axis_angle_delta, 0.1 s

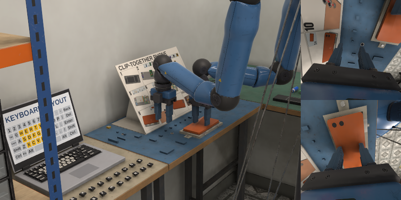R 345 30 35, 0 0 -100, -100 0 0, 44. L 453 140 60, 0 0 -100, -100 1 0, 44. Base. Camera -528 1428 706, 60 -73 -33, -78 -62 -3

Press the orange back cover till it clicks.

right position: -0.2 0.1 0.0; rotation: -0.90 -0.34 0.26 0.1
left position: 0.0 0.0 0.0
base: 0.0 0.0 0.0
